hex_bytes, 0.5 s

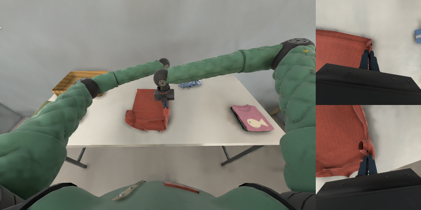R 50 508 440, 14 99 -1, 99 -14 -8, 4. L 54 577 707, 6 100 0, 100 -6 -4, 4. Base. Head 0 48. Camera 1424, 0 75 66, 100 0 0

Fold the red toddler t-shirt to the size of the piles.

7D870381B789800830F207F97A8808778802803F24800801803800800
